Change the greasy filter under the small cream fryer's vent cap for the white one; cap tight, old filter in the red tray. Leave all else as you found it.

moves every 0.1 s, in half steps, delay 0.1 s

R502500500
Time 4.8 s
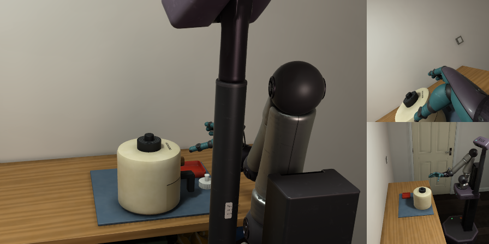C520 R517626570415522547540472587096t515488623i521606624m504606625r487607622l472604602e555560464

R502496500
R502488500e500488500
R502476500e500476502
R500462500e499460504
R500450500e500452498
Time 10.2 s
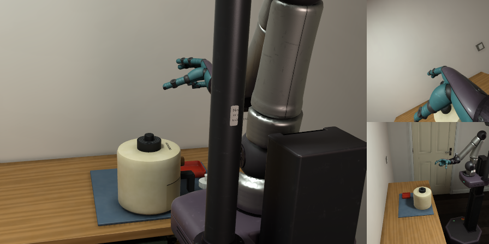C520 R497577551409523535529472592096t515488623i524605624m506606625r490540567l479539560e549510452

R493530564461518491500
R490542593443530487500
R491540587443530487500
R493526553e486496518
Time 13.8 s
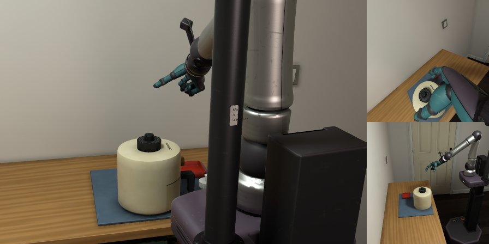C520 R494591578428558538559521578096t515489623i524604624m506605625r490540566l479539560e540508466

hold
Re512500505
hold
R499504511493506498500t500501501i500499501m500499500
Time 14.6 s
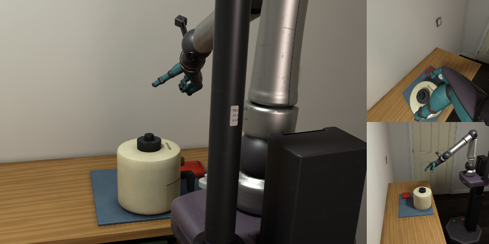C520 R494593583435566538568528568096t515490624i524604625m506604625r490540566l479539560e548508475

R466562560434556469500
R456574554433562461500t500501500i500499500m500499500
R448590546435564455500
R441602536440562449500t500501501i500499500m500498500
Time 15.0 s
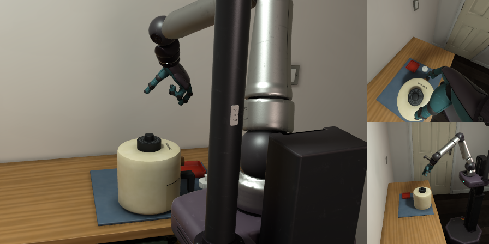C520 R489604593459587526589533531096t515491624i524602625m506603625r490540566l479539560e547517507

R437612522448556447500
R442608508457548451500e347668613
R456590499470534462500e378644574
R472564495483522473500e416606542
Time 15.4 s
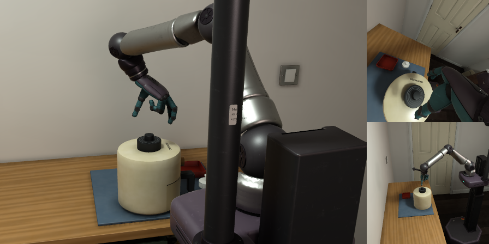C520 R480623596491599505599510494095t515492624i524602625m506601625r490540566l479539560e524541535

R488534495492512485500
hold
hold
hold
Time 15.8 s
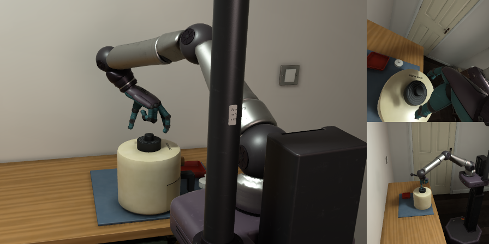C520 R477629595500600500599500486095t515492624i524602625m506601625r490540566l479539560e513554540

hold
hold
R504498499
R506498500
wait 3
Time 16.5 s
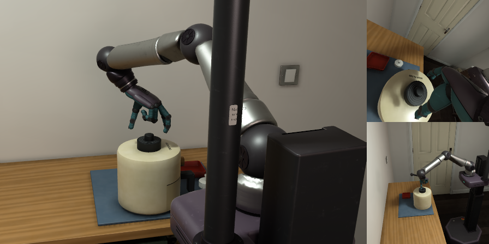C520 R477629596500600500599500486095t515492624i524602625m506601625r490540566l479539560e513555540

R504506499500508500500t500501500i500498500m500499500
R504514501500516500500t500505501i500497501m500497500r500500499e480518501
R505526503500528500500t500503500i500497500e474530504
R503532503500534500500t500507502i500496501m500496501l500500499e470538505
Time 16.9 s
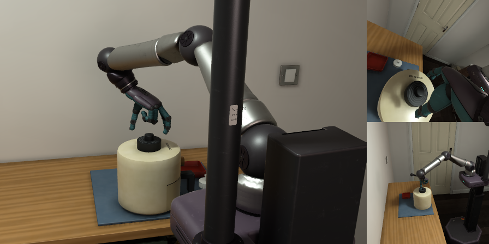C520 R478631596500600500598500481090t515495625i524600626m506600625r490540566l479539560e513556540

R505536505500540500500t500502499i500497499m500497500l501500500e471546509
R505540505500538500500t500505501i500499500m500496500l500500499e473550509
R505546503500528500500t500499499i500498500m500496500l500500501
R504548501500516500500t500501499i500496500m500495500
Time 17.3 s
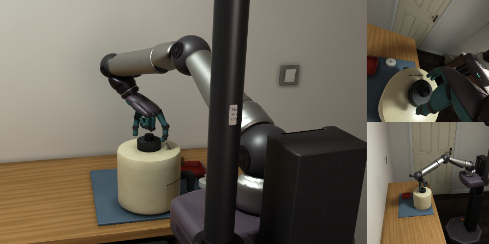C520 R478637597500600500592500460082t515500625i524596626m506595625r490540566l479539559e508562541

R504536499i500497500m500495500r500500501
R503520497t500502500i500497500m500495500
Rt500504500i500497500m500495500
Rt500504500m500495500
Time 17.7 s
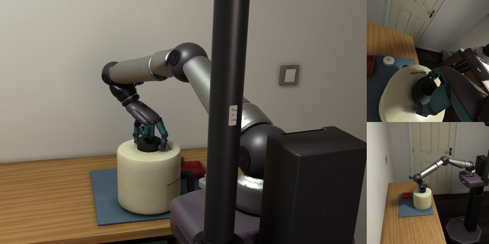C520 R478643597500600500590499456076t515500625i524592626m506589626r490540566l478539560e507567542

Ri500497500m500495500
Rt499498500i500497500m501500500
Ri500497500
Ri500497500
R502498500t500503500i500501500m500499500
Rt501514501i500496500m500494499r500501498l501500498
Rt501524500i499490500m499489498r500500497l501500497
Rt501527499i499487500m500486498
Rr500500497l501500497
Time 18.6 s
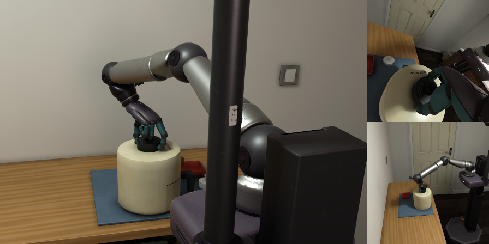C520 R478643597500600500590500456070t515503625i524588626m506588625r490540565l479539558e507567542

Rt501525498i499487499m500486498r500500497
Rl501500498
Rr500500497l500500498
R504498499500494500500
R504498499500480500500r500501497l500500498
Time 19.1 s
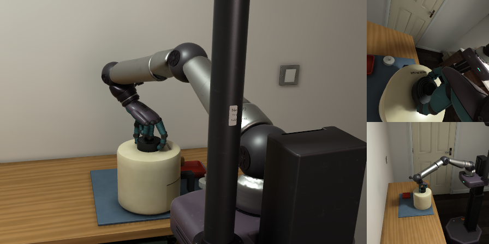C520 R478643597500600500590500456069t515504625i524587625m506587625r490540561l479539555e507567542

R504498499500452500500
R504498499500416500500r500501498l500501498
R504498499500386500500e524408465
R504498499500368500500
